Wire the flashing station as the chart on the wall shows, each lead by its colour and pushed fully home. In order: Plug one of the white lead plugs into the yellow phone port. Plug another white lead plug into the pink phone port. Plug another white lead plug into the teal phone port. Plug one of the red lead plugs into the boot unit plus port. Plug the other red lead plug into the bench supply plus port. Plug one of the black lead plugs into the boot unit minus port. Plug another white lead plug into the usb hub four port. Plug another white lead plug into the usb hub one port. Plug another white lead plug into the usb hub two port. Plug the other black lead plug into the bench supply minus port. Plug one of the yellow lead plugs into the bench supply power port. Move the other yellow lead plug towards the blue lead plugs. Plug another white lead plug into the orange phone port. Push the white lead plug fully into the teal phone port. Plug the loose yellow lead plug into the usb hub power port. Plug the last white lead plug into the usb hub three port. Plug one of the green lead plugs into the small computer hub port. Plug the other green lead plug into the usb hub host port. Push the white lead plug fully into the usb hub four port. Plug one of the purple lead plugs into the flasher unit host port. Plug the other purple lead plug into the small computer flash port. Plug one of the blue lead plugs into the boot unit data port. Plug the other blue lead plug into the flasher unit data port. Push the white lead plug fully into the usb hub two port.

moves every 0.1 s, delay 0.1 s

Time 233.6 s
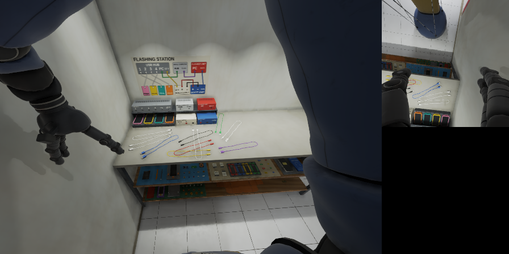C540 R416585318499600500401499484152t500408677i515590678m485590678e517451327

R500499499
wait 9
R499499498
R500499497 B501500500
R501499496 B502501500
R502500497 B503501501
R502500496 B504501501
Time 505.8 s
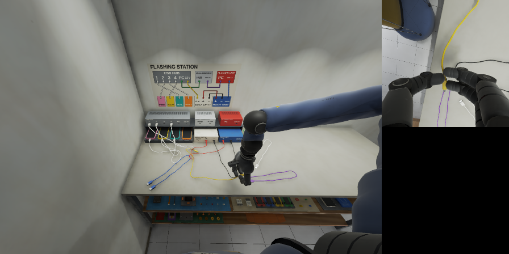C540 R565660338505600501481500598000t500487659i515505660m485512661e660539335

R500494499
R500494499
R499494498
R495495498500498500500e497485501
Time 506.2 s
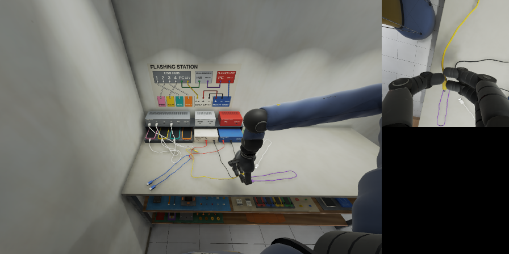C540 R566658338506600501480500598000t500487659i515505660m485512661e660538334

R491497497e487466508
R492496498499498500500i500496498e483454507
R497494499t500506496i500495497m500494497e484450501
R504492500500500500500t500507496m500493497e485447495
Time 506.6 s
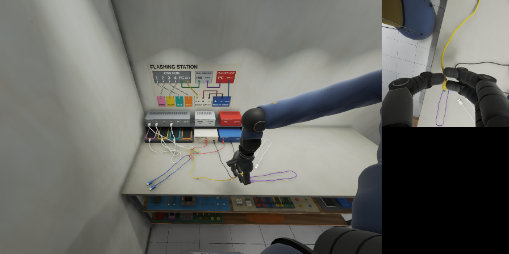C540 R563657338506600501478501597000t500487659i515505660m485512661e653524338

R509491500501501499500t500508495i500494496m500492496e486451493
R507493500t500509494i500493496m500491495e493471493
Rt500508495i500494497m500492496e501492495
Rt500505497i500496498m500495497
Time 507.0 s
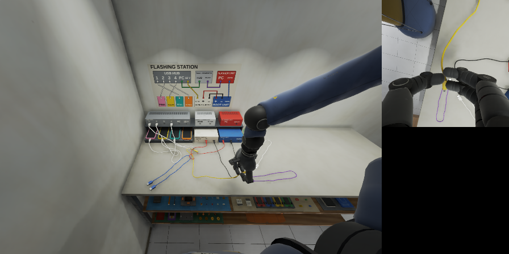C540 R566655338507600502478500598000t500487659i515505660m485511660e646505338

Ri500497498m500495498
hold
hold
hold
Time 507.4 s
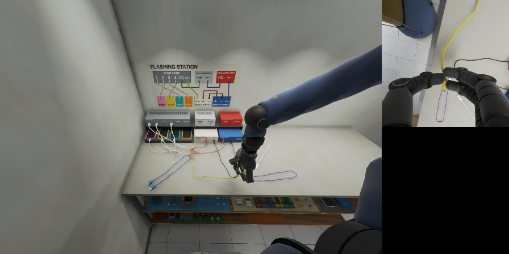C540 R566655338507600501478500598000t500487659i515505660m485512661e646504337

R499499500
R499499502 B498500500
R498499504 B494500500
R498498506 B492500500
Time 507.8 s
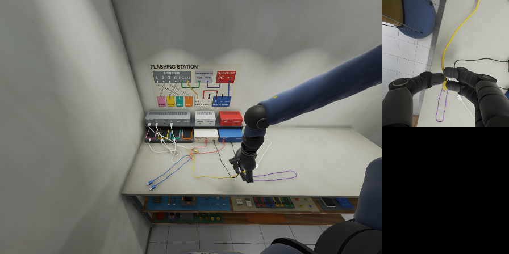C540 R566655339507600501478500598000t500487659i515505660m485512661e646504337

R497498508 B490500500
R497498511 B488500500
R497499513 B486500500
R497499513 B486500500
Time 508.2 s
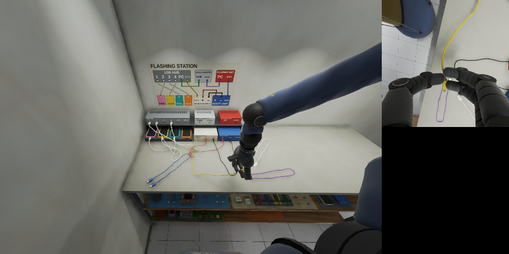C540 R565655343507600501478500598000t500487659i515505660m485512661e645504338

R496498513e499500501 B486500500
R496498513e499499501 B486500500
R497498512 B487500500
R498499509 B489500500
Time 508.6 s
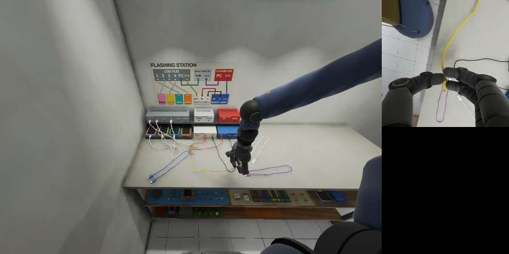C540 R564655349507600501478501598000t500487659i515505660m485512661e643503340

R498499507 B491500500
R498499505 B494500500
hold
hold
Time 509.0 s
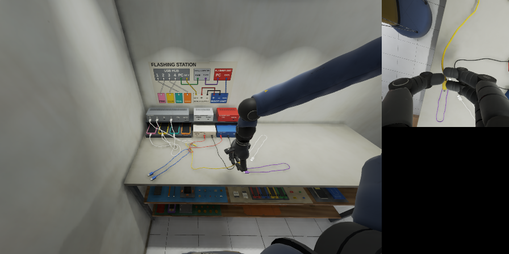C540 R564655353507600501478500598000t500487659i515505660m485512661e642504341

R499498499
R499496498e507505496
R499493497e510508495
R500492496e512510494
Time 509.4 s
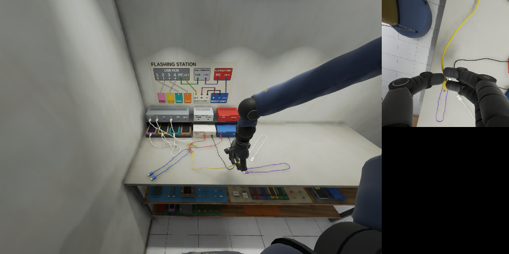C540 R564654353507600501478500598000t500487659i515505660m485512661e643504340

R499488497501499499500e512510494
R501473498501496498500e513501488
R502455499501493497500i500496498e509483482
R503447498501492496500e503472480
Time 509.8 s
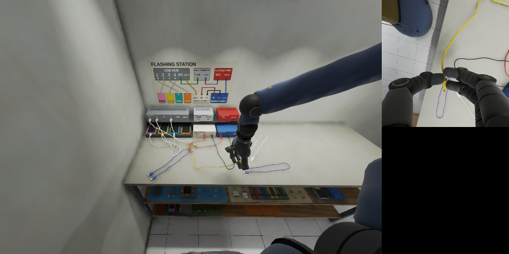C540 R564648352508600502475500597000t500487659i515505660m485512661e647506336

R502446497501491495500t500507497m500494497e500468480
R503446498501490494500t500507496i500495497m500493496e498468480
R503446499501490494500t500508495i500494496m500492496e498468479
R503447499502490494500t500509494i500493496m500491495e498469478
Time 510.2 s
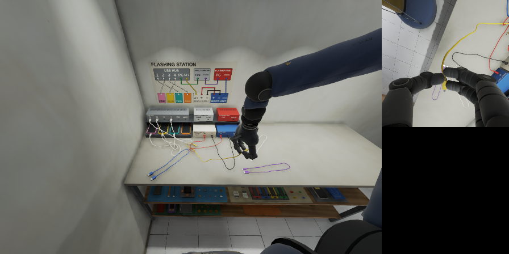C540 R566625352513599506462499593000t500487659i515505660m485512661e648492328

R503447498502489494500t500510494i500492496e499471476
R503448498502489494500m500491495e500473475
R503450498502490495500e500475474
R502455498502491495500
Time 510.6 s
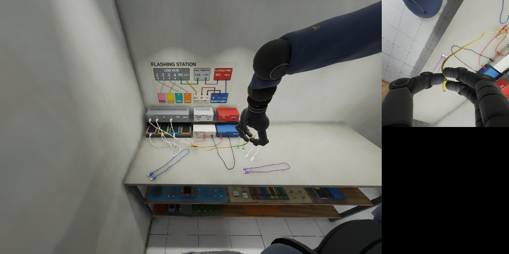C540 R568602352519597513447499585000t500487659i515504660m485511660e648478317

R502463498502493496500
R501473499501495497500
R500480499501496498500
R500489499t500509495i500494496m500492496
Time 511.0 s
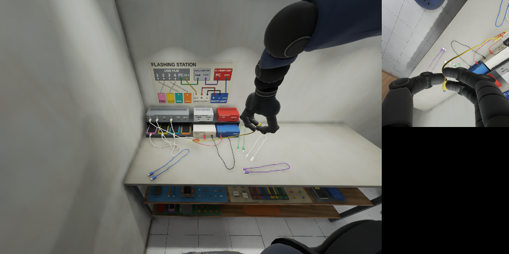C540 R569586352522596518438499579000t500488659i515504660m485511660e648471308

Rt500506497i500496498m500494498
R499498499500500499500t500507496i500496497m500493497
Rt500508495i500495496m500492496
Rt500509495i500494496m500491496
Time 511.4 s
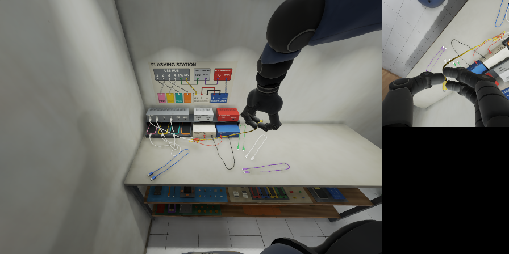C540 R570584353523596519437500577000t500487659i515504660m485512661e648470307

Rt500510494i500493495m500491495
Rm500490495
hold
hold
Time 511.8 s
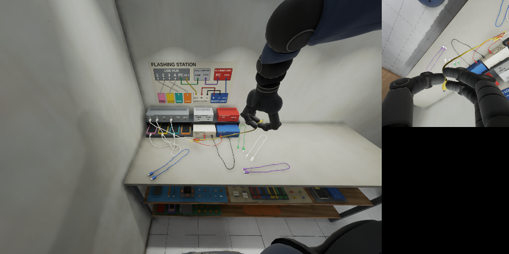C540 R570584353523595519437500577000t500488659i515504660m485511661e648469307

R498496499
R497494499500499500500
R497493500
R497493500500499499500e501498497
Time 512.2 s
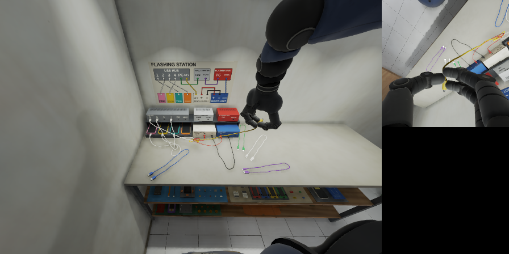C540 R569583353523596519436500577000t500488659i515504660m485511661e648469307

R498494500500498499500e500498496
R497494500
R498493500501499500500
R498493500501499500500
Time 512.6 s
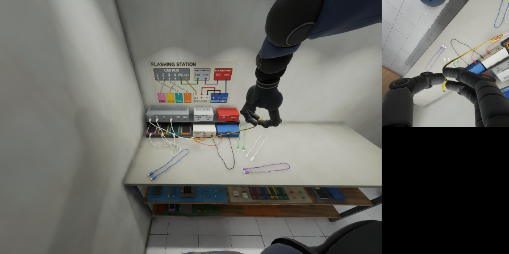C540 R569580353523595519435500576000t500488659i515504660m485511661e646467306

R498493500
R497493500500498499500
R497493500
R497493500501499500500
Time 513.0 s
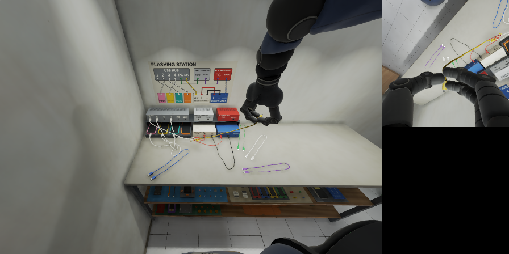C540 R568578354523595521433500574000t500488659i515504660m485511661e646466305

R498493500501499500500
R498494500
R498494500500498499500
R497494500
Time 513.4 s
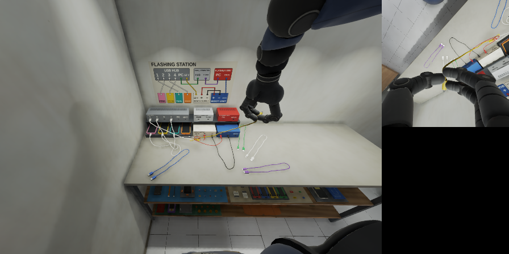C540 R568576355523595522432500573000t500488659i515503659m485511661e646465304

R497493500
R498493500500499500500
R498493500501498500500
R498493500
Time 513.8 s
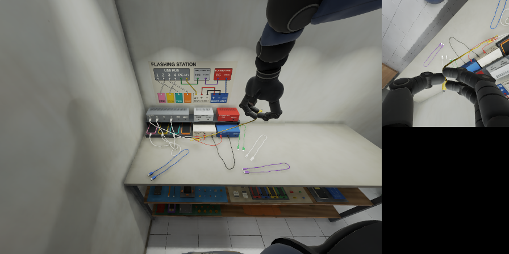C540 R567573356523595522430500572000t500488659i515503659m485511661e645464303

R498493500500499499500
R497493500500499499500
R497493500501498499500
R497493500e503499496
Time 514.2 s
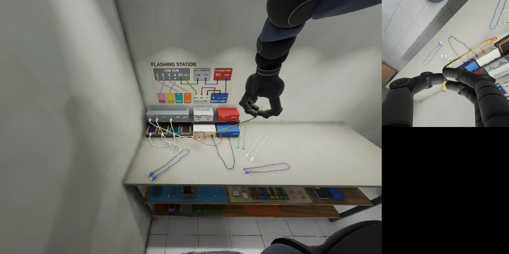C540 R566571357523594523429500570000t500488659i515503659m485511661e644463303

R498493500500499500500e503499496
R498493500500499500500
R498494500
R497494500501499500500
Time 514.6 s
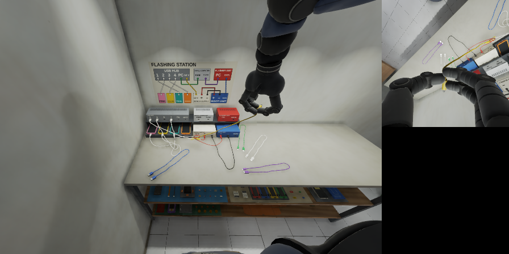C540 R566569357523594524428500569000t500488659i515503659m485511661e644462302

R497493500501498499500
R498493499500498499500
R497493499
R497493500500499500500e502500496
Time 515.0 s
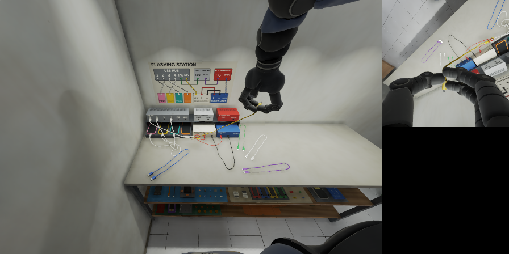C540 R565567358523594525426500567000t500488659i515503659m485511661e643461301

R498493500501498500500e502500495
R498493500e503500496
R498493500500499500500
R497494500500499499500
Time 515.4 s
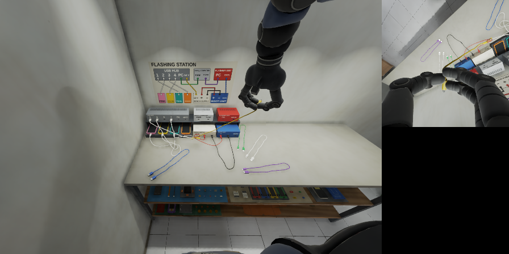C540 R565564359523594526425500566000t500488659i515503659m485511661e643459299

R497494500501499499500
R497493500501498500500
R498492500
R498493500500499499500
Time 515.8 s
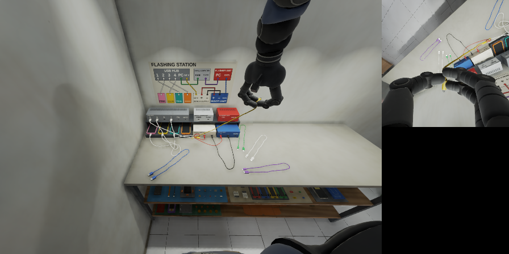C540 R564562359523593527423500564000t500488659i515503659m485511661e642458299

R498493500500499499500
R497493500e502499495
R497493500501498500500
R497493499
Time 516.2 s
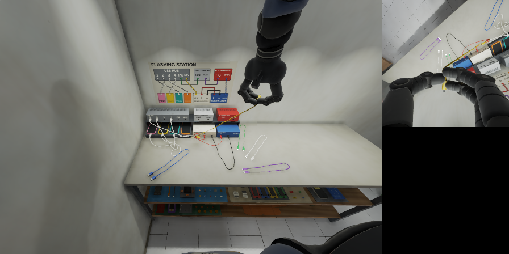C540 R564560360523593527423500563000t500488659i515503659m485511661e641457298

R498493499
R498494500500499499500
R498494500500498499500
R497493500
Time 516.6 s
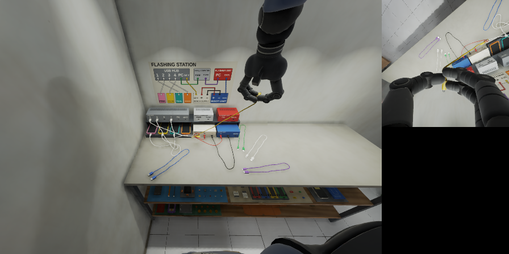C540 R563557361523593529421500562000t500488659i515503659m485511660e641456297

R497493500501499500500
R497493500501498500500e503500496
R498493500e502499496
hold
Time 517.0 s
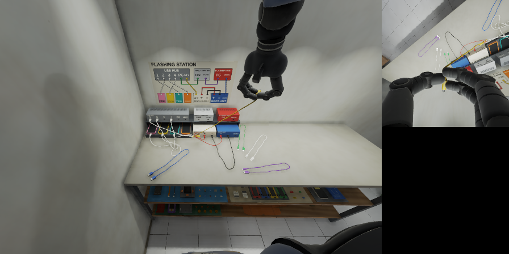C540 R562555362522593530420500560000t500488659i515503659m485511660e641455295

hold
hold
R499498498
hold
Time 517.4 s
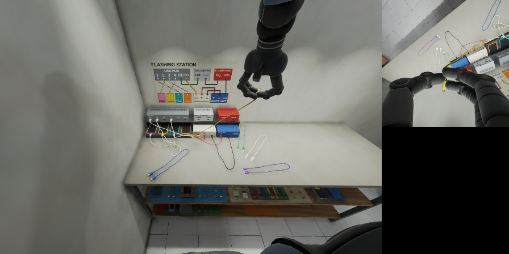C540 R562555362522593530419500559000t500488659i515503659m485511660e640454295

hold
hold
R498497499
R498495499500499500500
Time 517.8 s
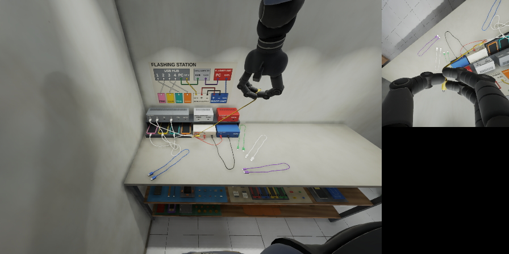C540 R562555362522593530419500559000t500488659i515503659m485511660e640454295

R498493499500498499500
R498493500
R497493500501499500500
R497493500501499500500
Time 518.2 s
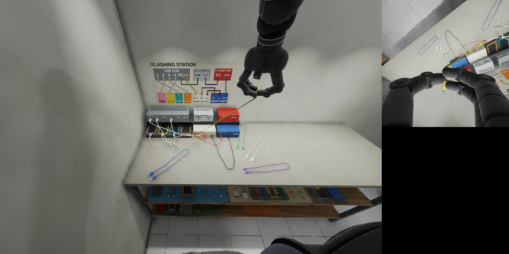C540 R562553363522593531418500558000t500488659i515503659m485511660e640454295

R498493499
R498493500500498499500e501500496
R497493500e501499496
R497492500501499500500e502500497
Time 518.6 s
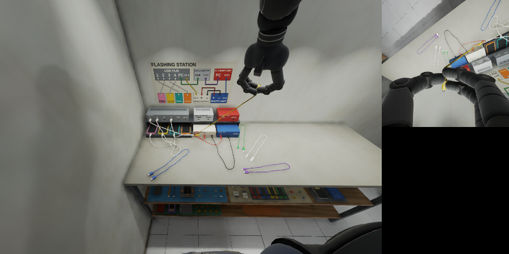C540 R561550363522592532417500556000t500488659i515503659m485511660e639453293

R497493500501499500500
R498493500500498500500
R498493500
R498493499501499500500
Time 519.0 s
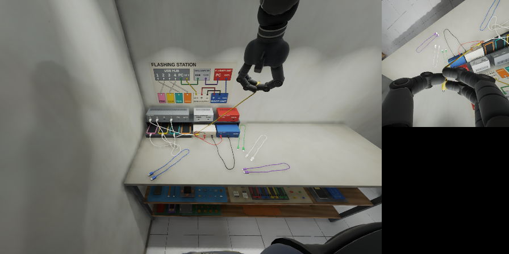C540 R561548364521592533416500554000t500488659i515503659m485511660e639452292

R497493499501499499500
R497493499500499499500
R497493500500498500500
R498493500
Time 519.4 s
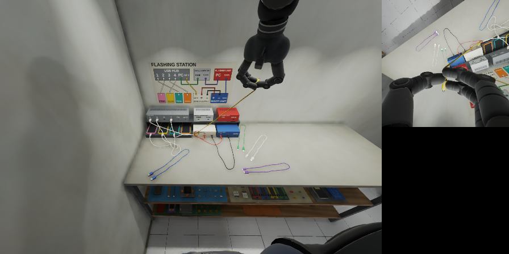C540 R560546365521592533415500553000t500488659i515503659m485511660e638451292

R499493500501499500500e501500496
R498493500501499499500
R497492500
R497493500500498500500
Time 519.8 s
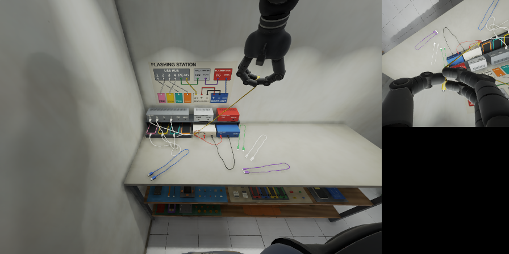C540 R560543365521591535414500551000t500488659i515503659m485511660e638450290

R497493500
R498493499501499500500
R498493499501499499500
R497493499
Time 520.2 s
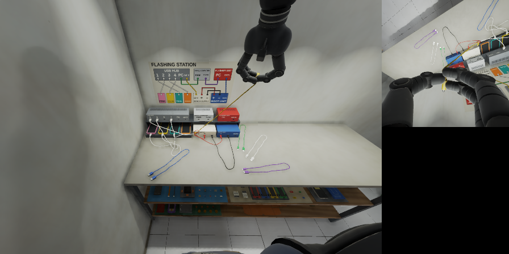C540 R559541366520591536413500550000t500488659i515503659m485511660e638450290

R497493500500498500500
R497493500e503501496
R498493500501499500500
R498492499501499499500
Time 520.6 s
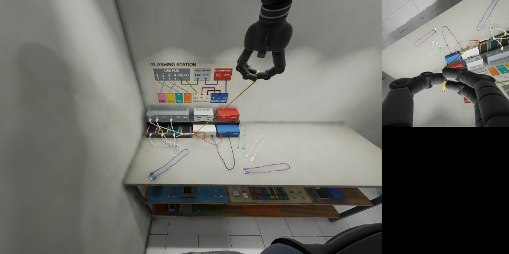C540 R558539367520591536412500548000t500488659i515503659m485511660e637449289

R497493499
R497493500500498500500
R498493500
R498493499501499500500
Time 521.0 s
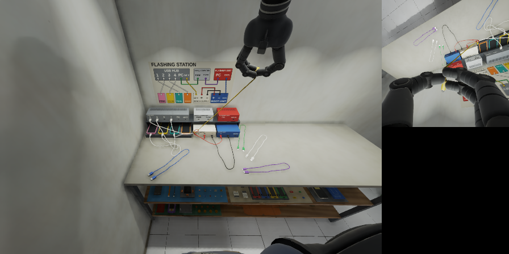C540 R558536368519591537411500546000t500488659i515503659m485510660e637448288

R498493499501499499500
R497494499
R498496499500499500500
hold
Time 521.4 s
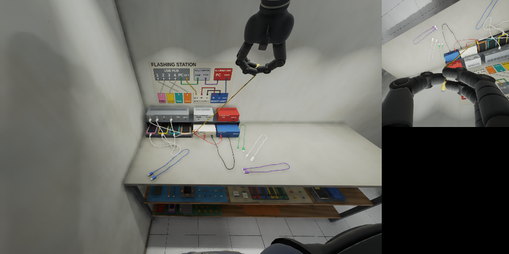C540 R557534368519590538411500545000t500488659i515503659m485510660e636447287

hold
R499498498
hold
hold
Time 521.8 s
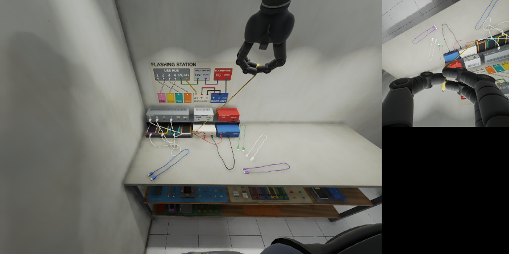C540 R557534368519590538410500544000t500488659i515503659m485510660e637448287

R498497498
R498495499
R498493500500499500500
R498493500501498499500e502500497
